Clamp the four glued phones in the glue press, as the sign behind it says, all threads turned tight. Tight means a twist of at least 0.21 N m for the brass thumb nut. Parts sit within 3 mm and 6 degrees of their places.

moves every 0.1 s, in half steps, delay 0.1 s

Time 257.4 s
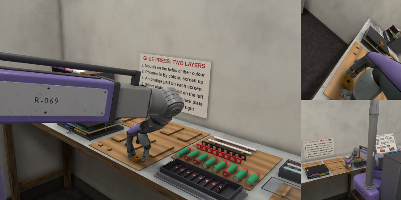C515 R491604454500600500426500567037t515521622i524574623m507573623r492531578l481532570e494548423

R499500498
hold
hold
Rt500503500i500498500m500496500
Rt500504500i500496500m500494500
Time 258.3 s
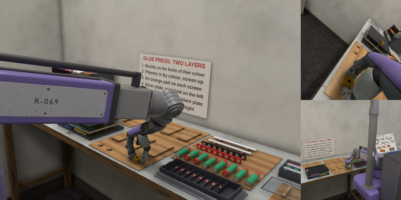C515 R491605454500600499426500567028t515526622i524570623m507567623r492531578l481532570e494549424

Rt500499500i500497500m500500499
Ri500497500
Ri500497500
Ri500496500
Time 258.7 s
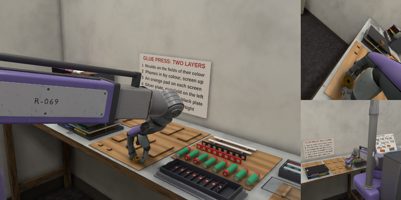C515 R491605454500600499426500567026t515525622i524566623m507565622r492531578l481532570e494549424

Rt500505499i499499500m499499500
Rt501512497i499497499m499495499r500499497l501500498
Rt502519494i499494498m499492497r500499496l502499496
Ri499491498r500499496
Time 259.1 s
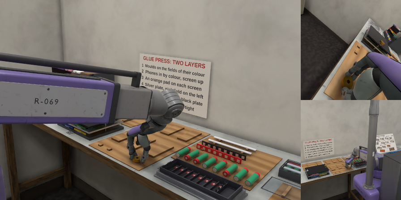C515 R491605454500600499426500567023t515527621i524566623m506564622r492531578l482532570e494549424

Rt501513496r500499496l502500496
Rt500510498i499492499m500495499r500499496l502500496
R500490500i499492498r500499496l501499496
R500476500r500499496l501499496
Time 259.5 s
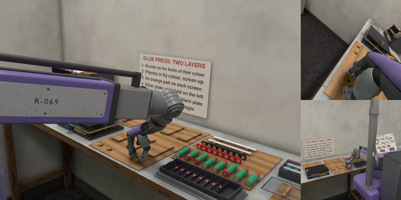C515 R491605454500600499426500567021t515528621i524565623m506563622r492530573l483531564e494549424

R499472498r500499496l500499496
Rt502512496m500496498r500499496
R501492497t502513496r500499496l500500498
Rt502515495i498492498m500495497r500500496
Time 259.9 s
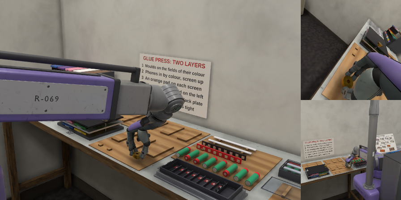C515 R490601454500600499426500567021t515528622i524565623m506563622r492528568l483530559e494546423

Rt502516495i498491498m500493498l501501499
R496494502t502517495i498490498m500493498r500500497l501501499
R484466518
R468440541500498500500m500493497r499500497
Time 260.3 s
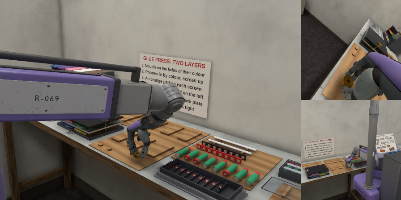C515 R491600455500600499426500567021t515528622i523565623m506563622r492528566l483531557e494546424

R447444566500496500500
R434468581501496502500
R428482591503496501500
R428484591503496501500
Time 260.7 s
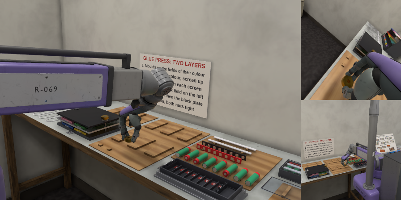C515 R481591466500600499425501566021t515528622i523565623m506563622r492528564l483531556e487538434

R426484592502494499500
R428484591
R427484594501496502500
R428484593501496502500
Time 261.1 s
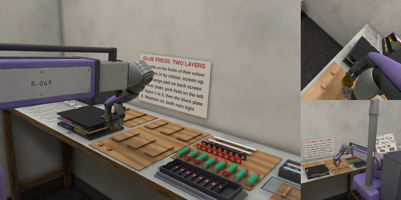C515 R466588485501600499423501563021t515528622i523565623m506563622r492528564l483531556e475536451

R428484593503494501500
R428484591503494501500
R428484591
R428484591501496502500
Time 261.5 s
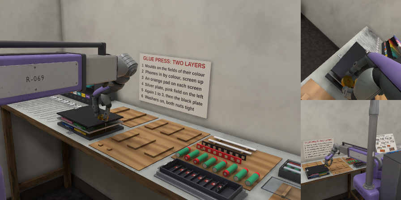C515 R452585504500600499420501560021t515528622i523565623m506563622r492528564l483531556e465533468

R427484594503496501500
R427484594503496501500
R428484591503496501500
R429484590503494501500
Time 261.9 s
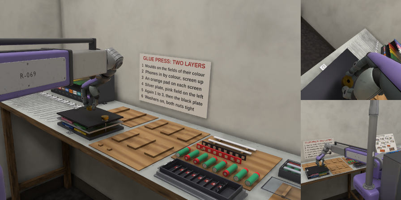C515 R437582523500600499419500558021t515528622i523565623m506563622r492528564l483531556e453531487

R429484590
R430488587500496500500
R441514573500496500500
R457538555
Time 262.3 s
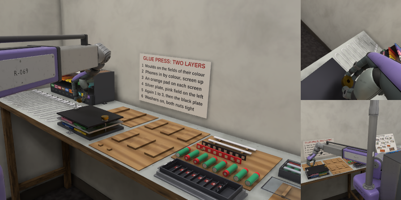C515 R423580542500600499417500555021t515528622i523565623m506563622r492528564l483531556e442529505

R479534530503498501500
R491514509
R499500498
Rt501511496i500493498m500496498r500501498
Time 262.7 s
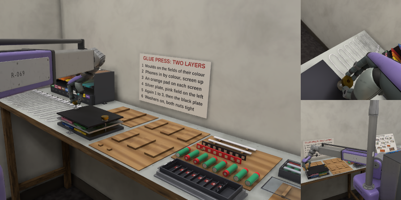C515 R417586550500600500416500554021t515528622i523565623m506563622r492528564l483531556e437534513

hold
Rl500500501
Rt502511497
R501496497
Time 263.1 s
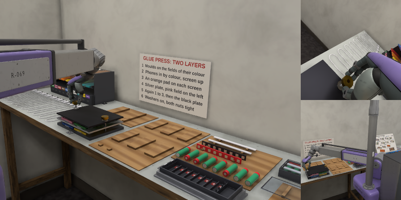C515 R417586549500600500416500554021t515528621i524565623m506563622r492529564l483531556e437534513

R501494497
hold
R501496497
hold
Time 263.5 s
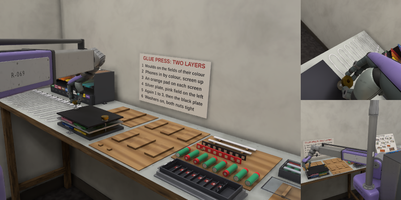C515 R417585549500600500416500554021t515528622i524565623m506563622r492529564l483531557e437534513

hold
R501500497
R501502497
R501506497
R501508497
R501506497
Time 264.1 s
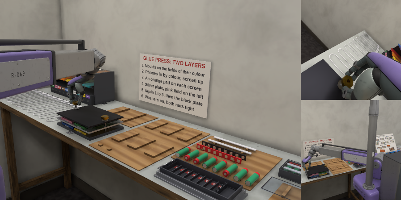C515 R417586549500600500416500554021t515528622i524565623m506563622r492529564l483531557e438535513

hold
hold
hold
R498506496
R498512496500508500500
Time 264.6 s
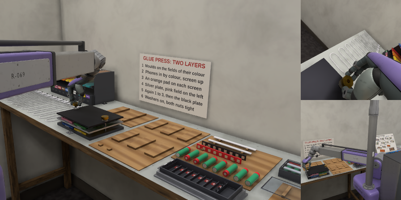C515 R417587549500600500416500554021t515528622i524565623m506563622r492529564l483531557e438536513

R501510497500544500500
R501502497500586500500
R503498497500608500500t502513497i498493499
R503498497502616499500t502514496i498492499m500495499
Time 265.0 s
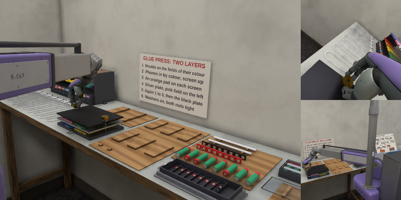C515 R417589549500600499434500575021t515528622i525565623m506563622r492529564l483531557e434537506

R501498497501616497500t503516495i498491498m500493498
R501498497501616497500i498490497
R501498497501616497500
R501498497501616497500t503517494
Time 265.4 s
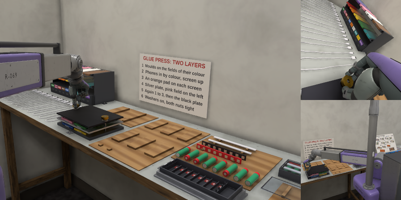C515 R417589549499600499507501600021t515528622i524565623m506563622r492529564l483531557e417537496

R501498497501616497500
R501498497501618497500
R501498497501616497500
R501498497501618497500
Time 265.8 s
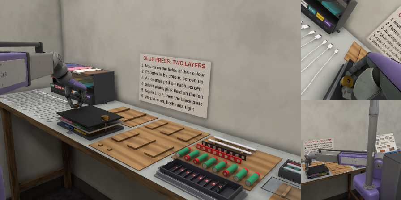C515 R417590548499600499576501565021t515528622i524565623m506563622r492529564l483531557e400537503

R499498498498618496500
R500498500498608496500t502513496i499493498m499495498r500500499
R502498499499572498500t501505499i500498500m500499500r500500499l501500500
R502498499t501500500i500501500m500501500r499500500l499500500
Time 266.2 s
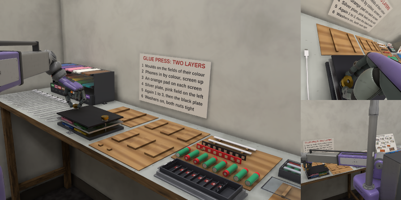C515 R417590548500600501600500492021t515528622i524564622m506562622r492529564l483531557e391538521

R502498499498508501500t501500500r499500500l499500500
R502498499t501500500i500501500m500501500r500500499l500500501
Rt501500500i500501500m500501500r501500500l501500500
Rt501498500i500503500m500503500
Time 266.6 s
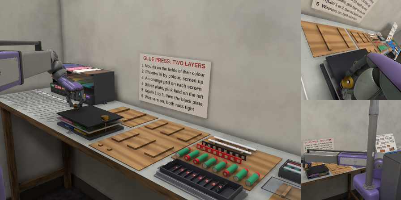C515 R417590548500600500598500478025t514526622i524566623m506564622r492529564l482531556e391537525

Rt502496500i500503500m500504500
Rt502496499
Rt501499500m500502500r499500501l500500502
R504498498500498500500i500502500m500503500r499500503l500501505
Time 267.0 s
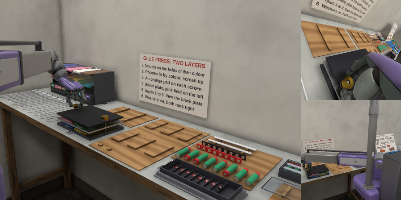C515 R417590548500600500598500478032t516522622i524569623m506568622r493529564l482531556e391538526

R516500506500486500500t499498500i500505500m500506500r499501510l500500506
R528502513500472500500i500505500l500501509
R537502523500464500500i500504500m500504500r500501505l500500505
R540500525502462499500t500503500r500502505l500501506
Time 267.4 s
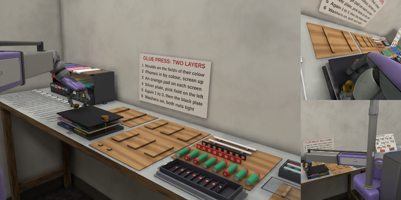C515 R420590551500600499600500490043t515516622i524574623m506574622r492530573l482531564e394538525

R545498512502464499500t500506499r500501503l500500504
R546496490502464499500t498508499r500501503l500501504
R527496468500462500500t496509499
R499498456500462500500l500501502
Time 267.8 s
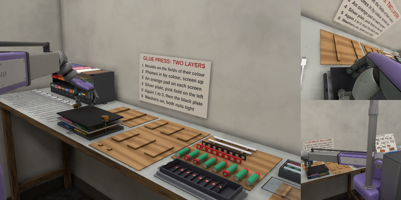C515 R429590552500600500599500515039t520521622i524575623m506575622r492531577l482532569e401538521

R470500468502462499500t493501500
R455500488502462499500t495497500
R454498510500462500500t498495501
R463498526500462500500t501493501
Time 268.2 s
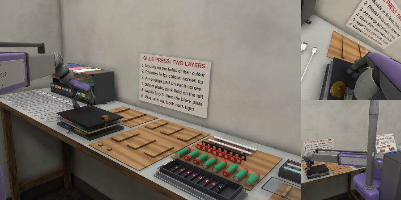C515 R423590548500600500591500541033t510527620i524575623m506575622r492531578l482532570e401538509

R474498539501462502500t506492502
R486498546503464501500t511496501
R511498548503464501500t514503501
R534498539502464499500t511508499
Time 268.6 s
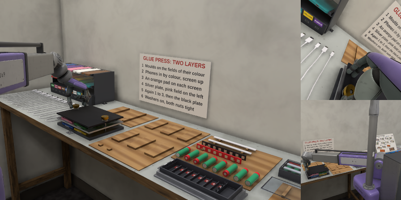C515 R418590555500600500578500563049t512512623i524575623m506575622r492531578l482532570e400538509

R545496512500464500500t505510499
R540496481501462502500t499510499
R519496460503462501500
R490498454502462499500
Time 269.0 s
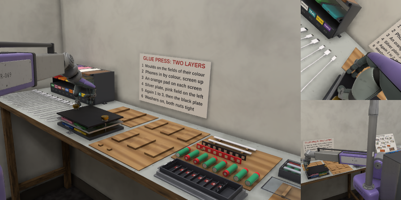C515 R425590557500600500559500581034t524527621i524575623m506575622r492531578l482532570e410538509

R466500465500462500500t492494501
R452500482500462500500t494487502
R451500503501462502500t499484503
R450500516501462502500t506485503
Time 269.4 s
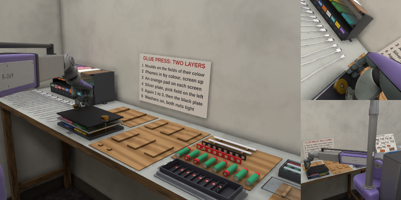C515 R420590552501600500536500593034t506526620i524575623m506575622r492531578l482532570e412538500

R462498533501464502500t511493502
R479498545501464502500t514501501
R509498544501464502500t509506499
R533496529501464502500t503508499
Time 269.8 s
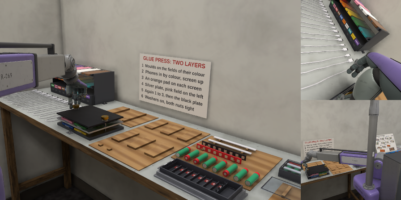C515 R413591559500600500511500599049t519511623i524575623m506575622r492531578l482532570e412538504

R541496499501462502500t498508499
R538498472502462499500t494505500
R517500455502460499500t492498501
R492502449500460500500t488491502m500499500
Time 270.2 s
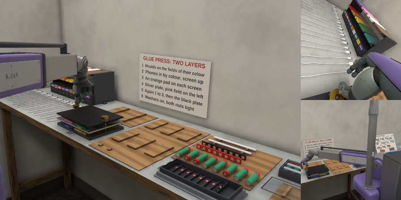C515 R419590558501600500487500599026t525535618i524575623m506575622r492531578l482532570e423538507

R483502448498462501500t492484504i500498500m500498500
R486500447498464501500t497476506
R490500460499476503500t500472507
Rt507475506
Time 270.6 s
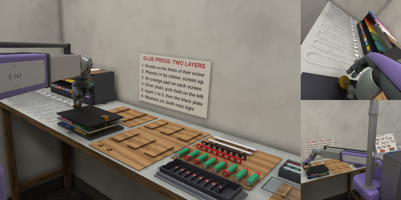C515 R418590550501600500463500593032t509527620i524573623m506573622r492531578l482532570e427537501

R498498496500498500500t504495501
Rt503505500
R501496497t502508499
R495498503500494500500t501504499i500502500m500502500
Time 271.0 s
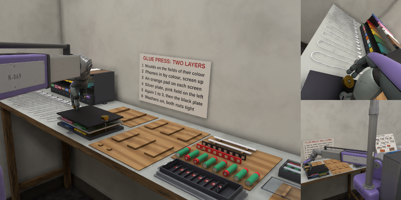C515 R417590549500600500460500592040t514518622i524573623m506573622r492531578l482532570e427538500

R482500513500482500500
R468500517500474500500
R461498511500470500500
R458498513501470502500t501505500
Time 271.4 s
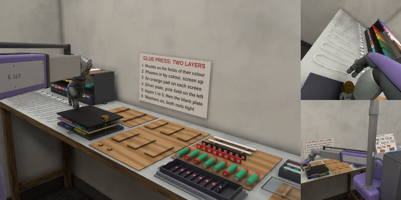C515 R413591551501600500449500586046t514514622i524575623m506575622r492531578l482532570e427538503

R463498526501470502500t500508499
R485498538501470502500t499509499
R511498539500470500500t497509499
R532498522500470500500t495506499
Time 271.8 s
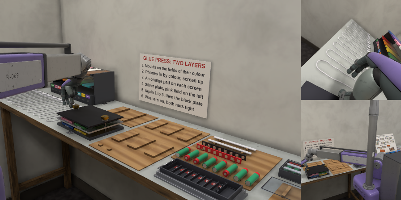C515 R407591556500600500432500574039t519521622i524575623m506575622r492531578l482532570e425538512

R543500498500468500500t494501500
R537498474501468502500
R522498461501470502500t499496501
R513496457500472500500t502496501i500498500m500498500
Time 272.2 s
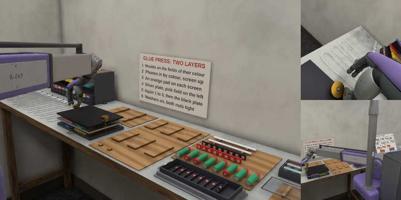C515 R414591556500600501418500558033t512527621i524575623m506575622r492531578l482532570e434539518

R516496458500470500500
R517494466498476501500t507497501
Rt507499500
R502498495t502500500
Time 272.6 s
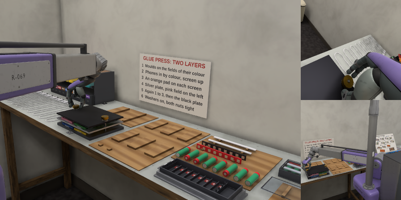C515 R417590549500600500409499542037t515522622i524573623m506573622r492531578l482532570e439538516

hold
Rt499500500
R498498496t499498500i500502500m500502500
R483498497500498500500
R468500497502496499500
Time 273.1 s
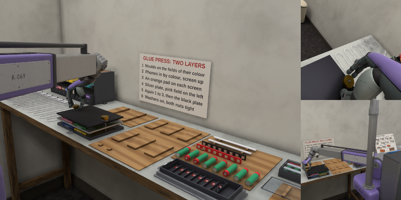C515 R417591549500600500409500542037t516521622i524573623m506574622r492531578l482532570e439538516

R461500492502494499500
R459498488500494500500
R456498501500494500500t501507499
R456498520500494500500t500509499
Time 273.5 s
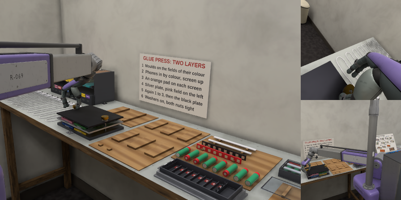C515 R411591548500600500408500539047t515513623i524575623m506575622r492531578l482532570e433539515

R479498541500494500500t498510499
R507498548501494502500t495508499
R535498532501494502500t493504499
R548500509501494502500t494499500
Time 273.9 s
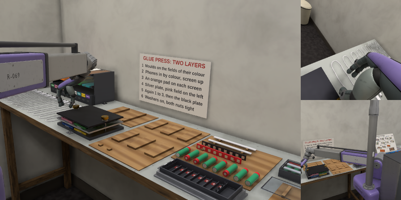C515 R405591554500600500406500535035t519525621i524575623m506575622r492531578l482532570e429539523

R543498484500494500500t497497500
R531498468500494500500t500495501m500499500
R527496463500494500500t503496501m500500501
R528496465500494500500t506502501i500498500m500498500r500499498l501500499
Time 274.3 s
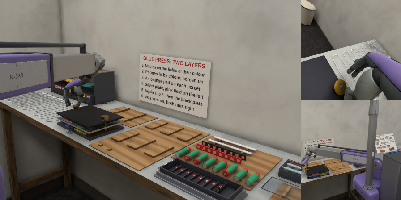C515 R413591553500600500405500531033t510527620i524575623m506575622r492531578l482532570e436539523

R520496476t508510499i499496500m500496499r500499496l501499496
R508496488i499495500m500495499l502499496
Rt501494501i500500501m500500501r499501502l500501502
Rt501491501i501502500m500502501r499501503l500501502
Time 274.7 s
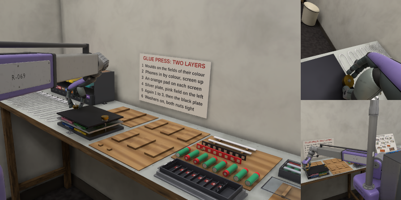C515 R417591549500600500404500529027t514530621i523571623m506571622r492530575l482531567e440539520

Rt501490502l500501502
Rt500497501l500500502
R503492497t500499500i500501500m500501500
R507462492
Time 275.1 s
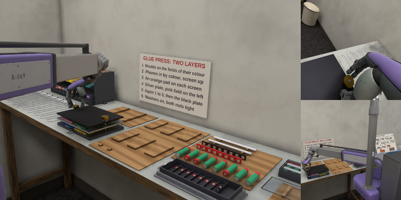C515 R417591549500600500404500529038t515520622i524573623m506573623r491532578l482532569e440539520

R516436482
R539446460500498500500
R563476440500496500500
R577496429500496500500
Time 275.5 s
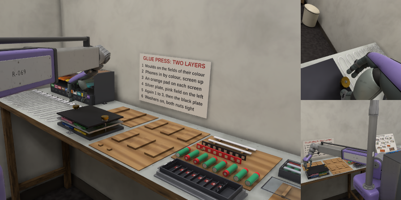C515 R421582545500600500404500528038t515521622i524574623m506574623r491532578l482532570e443531516

R578500426500496500500
R576500427500496500500
R576500427500494500500
R577500429
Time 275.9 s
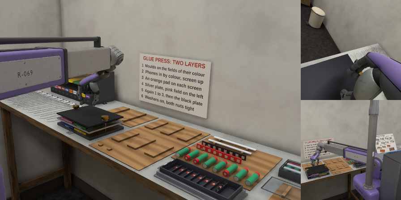C515 R436582531500600501403500526038t515521622i524574623m506574623r491532578l482532570e456531503

R577502429497496499500
R567512436497496499500
R553526449
R531536468
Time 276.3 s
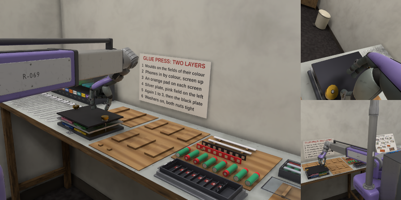C515 R451583518500600500403500523038t515521622i524574623m506574623r491532578l482532570e469532492

R515538484
R504524494
R501508497
R501498497
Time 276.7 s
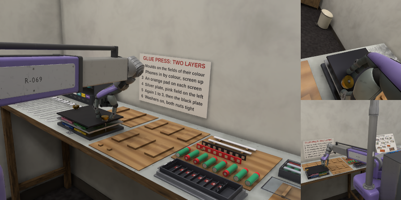C515 R455590514500600500403500522038t515521622i524574623m506574623r491532578l482532570e472538488

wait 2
Rt500503500i500497500m500497500
Rt500507499i499497500m500496499r500499499l501500500
Rt500501500i500499500m500499500r500500499
Rt500503500i500497500m500497500
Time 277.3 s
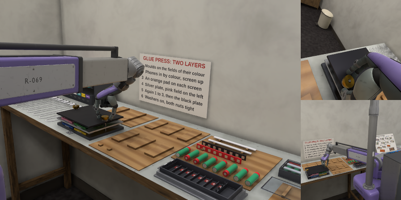C515 R455590514500600500403500522032t515525622i524571623m506571623r491531578l482532570e472538488

Rt500503500i500496500m500496500
Ri500495500m500495500
Rt499504500i500495500m500495500
Rt499504500i500500499m500501500
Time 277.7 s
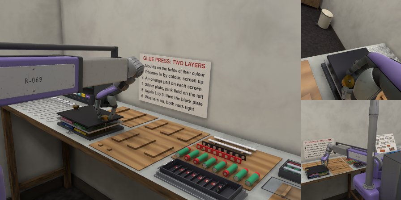C515 R455590514500600500403500522026t516527622i524568623m506568623r491532578l482532570e472538489

Rt499500500i500498500m500499500
Rt501513496i499491498m500491497r500499497l500500499
R500498496t503525490i498483497m499484494r500499496l501499497
R500498496502506499500t505532484i497480494m499481491r500499496l502499496
R500498496502542499500m499482492r500499496l502500496
